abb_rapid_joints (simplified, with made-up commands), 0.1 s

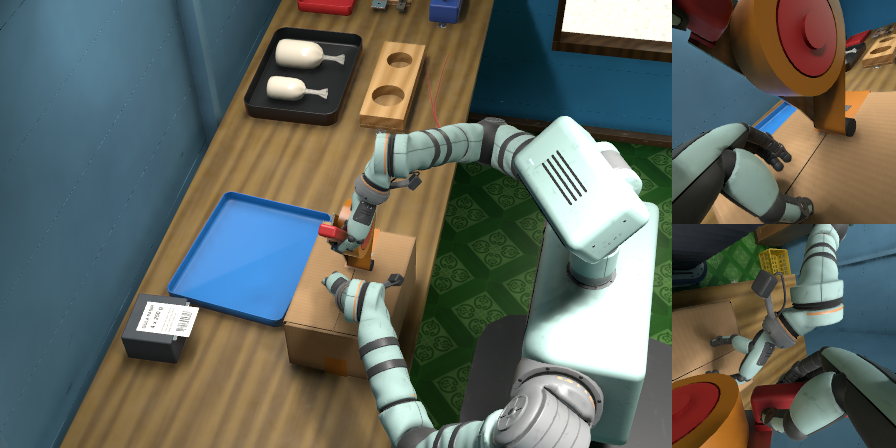R joints 41 53 -24 125 97 -101 -18, 443 -184 328, 57 -21 -80, -6 95 -30, 17, tips 14 25 104, 18 54 105, 3 55 106. L joints 36 -4 -43 83 33 -70 57, 436 -173 167, -6 -37 -93, -89 44 -12, 42, tips 13 -12 104, 18 -67 106, 3 -66 105. Torso joints 338. Base. Camera 68 881 1585, 23 -64 -73, -96 -29 -5
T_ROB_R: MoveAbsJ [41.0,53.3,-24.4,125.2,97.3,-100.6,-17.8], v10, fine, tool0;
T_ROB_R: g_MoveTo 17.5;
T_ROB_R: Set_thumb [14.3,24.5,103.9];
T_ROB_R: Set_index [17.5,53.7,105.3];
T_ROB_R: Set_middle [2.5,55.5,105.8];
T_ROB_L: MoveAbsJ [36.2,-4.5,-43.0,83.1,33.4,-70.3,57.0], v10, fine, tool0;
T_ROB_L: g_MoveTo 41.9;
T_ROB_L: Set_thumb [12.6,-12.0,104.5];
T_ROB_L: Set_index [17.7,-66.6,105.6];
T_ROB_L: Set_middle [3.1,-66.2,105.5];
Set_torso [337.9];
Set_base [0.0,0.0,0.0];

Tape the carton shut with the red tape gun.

T_ROB_R: MoveAbsJ [41.0,52.5,-24.4,124.8,97.7,-100.2,-19.6], v40, fine, tool0;
T_ROB_R: g_MoveTo 3.0;
T_ROB_R: Set_thumb [22.6,51.6,92.9];
T_ROB_R: Set_index [16.8,35.8,98.3];
T_ROB_R: Set_middle [4.1,41.8,99.3];
T_ROB_L: MoveAbsJ [34.4,-1.3,-49.9,89.9,24.8,-65.0,61.2], v300, fine, tool0;
T_ROB_L: g_MoveTo 23.2;
T_ROB_L: Set_thumb [12.6,-20.1,104.0];
T_ROB_L: Set_index [17.7,-58.5,105.1];
T_ROB_L: Set_middle [3.1,-58.7,105.0];
Set_base [0.0,0.1,0.0];
